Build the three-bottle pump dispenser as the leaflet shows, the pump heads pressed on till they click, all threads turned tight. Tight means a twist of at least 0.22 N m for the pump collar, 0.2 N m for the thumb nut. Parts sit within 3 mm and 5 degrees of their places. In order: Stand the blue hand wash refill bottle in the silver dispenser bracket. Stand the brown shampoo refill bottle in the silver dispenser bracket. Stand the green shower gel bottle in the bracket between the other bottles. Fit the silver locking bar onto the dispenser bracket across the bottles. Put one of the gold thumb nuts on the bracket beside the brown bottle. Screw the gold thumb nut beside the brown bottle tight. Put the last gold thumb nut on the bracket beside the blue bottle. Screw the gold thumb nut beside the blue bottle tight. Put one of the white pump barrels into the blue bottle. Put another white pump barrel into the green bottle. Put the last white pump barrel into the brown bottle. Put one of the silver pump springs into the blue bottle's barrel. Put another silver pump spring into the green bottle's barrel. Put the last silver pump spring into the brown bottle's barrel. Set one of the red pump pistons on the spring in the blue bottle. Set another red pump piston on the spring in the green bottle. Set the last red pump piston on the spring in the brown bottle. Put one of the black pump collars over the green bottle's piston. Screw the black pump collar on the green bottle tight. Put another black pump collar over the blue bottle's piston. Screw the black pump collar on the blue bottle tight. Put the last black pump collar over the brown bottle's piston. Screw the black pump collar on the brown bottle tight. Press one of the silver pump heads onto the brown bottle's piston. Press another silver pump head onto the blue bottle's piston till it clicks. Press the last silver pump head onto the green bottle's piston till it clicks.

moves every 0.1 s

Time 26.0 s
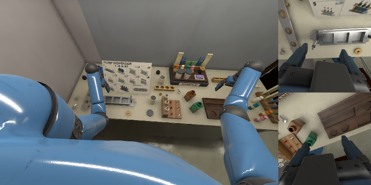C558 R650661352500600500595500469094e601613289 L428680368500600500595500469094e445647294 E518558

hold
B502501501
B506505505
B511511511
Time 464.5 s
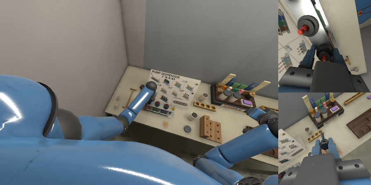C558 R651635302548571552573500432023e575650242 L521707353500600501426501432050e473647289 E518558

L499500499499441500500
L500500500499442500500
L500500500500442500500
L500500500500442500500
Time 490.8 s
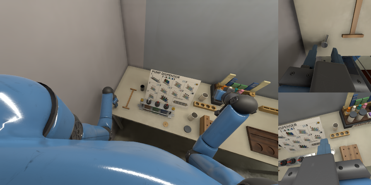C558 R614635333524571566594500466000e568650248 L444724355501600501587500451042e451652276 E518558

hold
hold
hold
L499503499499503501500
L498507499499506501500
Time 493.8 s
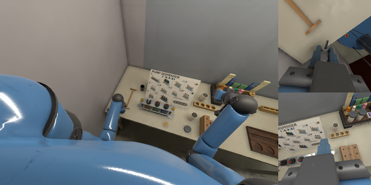C558 R614635334524571566594500466000e568650249 L465720336499600501531501405023e452653259 E518558

L545479464499533499500
L547479467500533499500
L549478471500534500500
L552477478499534500500
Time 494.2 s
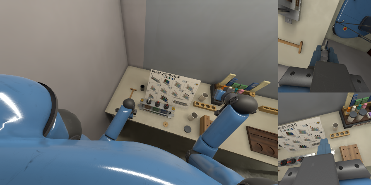C558 R614635333524571566594500466000e568650248 L486710323499600501480501402023e448653252 E518558

L554477485499534499500
L556476493499534499500
L556476501499534500500
L556477510499534500500
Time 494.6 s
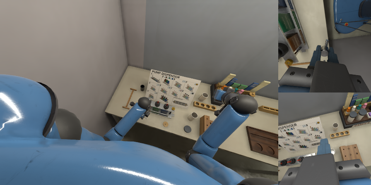C558 R614635333524571566594500466000e568650248 L510700321499600501435500424023e453653262 E518558

L555477517500533500500
L553478522500533499500
L552479525500533499500
L551479526500533500500
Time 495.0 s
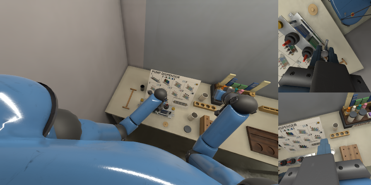C558 R614635333524571566594500466000e568650248 L534691331500600500406500466023e472650278 E518558

L550478526500533500500
L546480524500530500500
L541483521501526499500
L530487515501520499500
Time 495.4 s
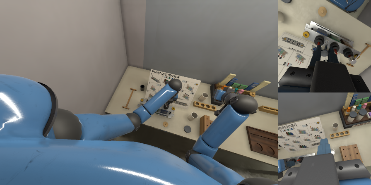C558 R614635333524571566594500466000e568650248 L553683340500600501400499508023e490640291 E518558

L519491510500514499500
L509495505500507500500
hold
hold
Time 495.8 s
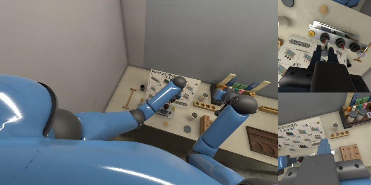C558 R614635333524571566594500466000e568650248 L557681342499600501402499518023e495636294 E518558

hold
hold
hold
L500509500
L500517499500500499500
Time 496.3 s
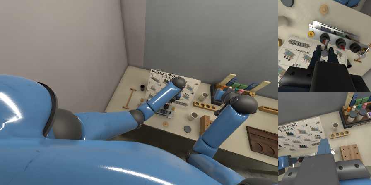C558 R614635333524571566594500466000e568650248 L557684342499600501402499517023e494636294 E518558

L499520499
L499519500
L500513500
L500507500
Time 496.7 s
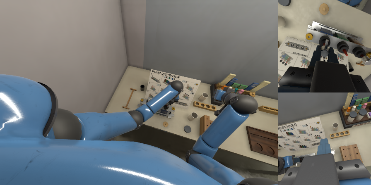C558 R614635333524571566594500466000e568650248 L557691342500600501402500517023e493637293 E518558

L500504500
L500503499
L500502499
hold
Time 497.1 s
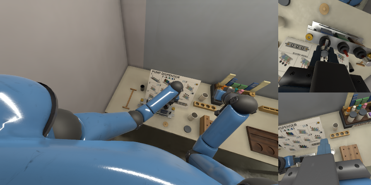C558 R614635333524571566594500466000e568650248 L557691343500600501402500517023e493637293 E518558

hold
L500505500
L500508500
L499510499
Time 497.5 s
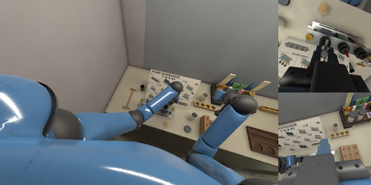C558 R614635333524571566594500466000e568650248 L557693343501600501402501517023e494637294 E518558

L498512499
L497515498
L497516498
L497516498
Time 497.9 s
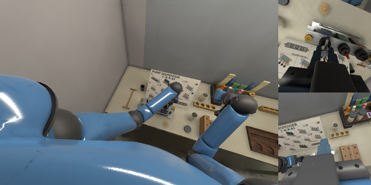C558 R614634334524571566594500466000e569650249 L557694343501600502402501517023e494637294 E518558

L498512499
L498508499
L499503499
L500501500
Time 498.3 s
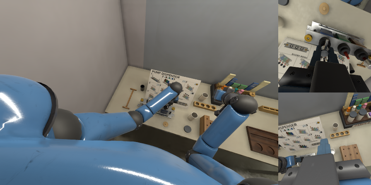C558 R614635333524571566594500466000e568650248 L557694342501600501402500517023e493637293 E518558

L501499500
L500498500
hold
hold
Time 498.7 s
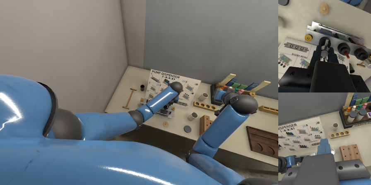C558 R614634333524571566594500466000e568650248 L557693342500600501402500517023e493637293 E518558

hold
L500500500500504500500
L500500500500508500500
L500500500500509500500
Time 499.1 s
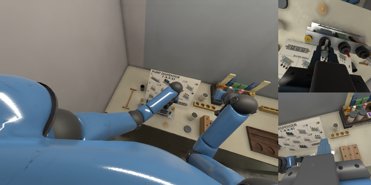C558 R614635333524571566594500466000e568650248 L557694342500600501403500525023e493637293 E518558

L500500500500509500500
L500499500500506500500
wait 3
L500500499500500500512
hold
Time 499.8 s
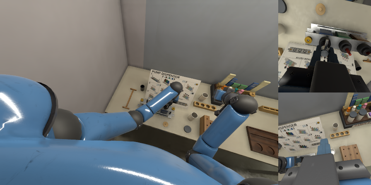C558 R614635333524571566594500466000e568650248 L557693342500600501405500532023e493637293 E518558

hold
L500500500
hold
hold
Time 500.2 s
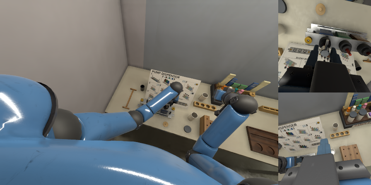C558 R614635333524571566594500466000e568650248 L557694342500600501405500532035e493637293 E518558

L499492500
L499478500
L490472495
L474475486
